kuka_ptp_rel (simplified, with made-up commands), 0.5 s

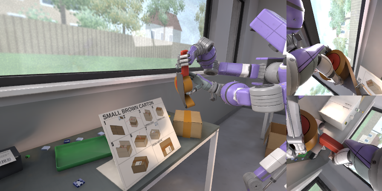R joints 119 28 -64 92 58 -59 -64, 677 -19 463, 96 -8 -26, -1 94 -33, 0, tips 36 66 102, 20 39 69, 5 37 67, -9 34 62. L joints 106 13 -96 107 -30 -88 54, 596 -71 343, 94 27 -22, -34 59 -74, 96, tips 17 4 124, 21 -113 118, 3 -112 123, -13 -109 120. Torso joints 406. Base. Camera 816 808 477, 1 -98 -22, -100 -1 2

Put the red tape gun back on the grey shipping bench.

R: PTP_REL {A1 0.00, A2 -0.01, A3 -0.02, A4 0.03, A5 -0.03, A6 0.00, A7 0.05}
R: GRIP(85.5)
R: SET_thumb({thumb_x -14.7, thumb_y -74.5, thumb_z 24.2})
R: SET_index({index_x 1.7, index_y 59.0, index_z 65.8})
R: SET_middle({middle_x -0.7, middle_y 56.4, middle_z 62.7})
R: SET_ring({ring_x -4.4, ring_y 49.7, ring_z 69.7})
L: GRIP(85.8)
L: SET_thumb({thumb_x -0.8, thumb_y -0.3, thumb_z -1.0})
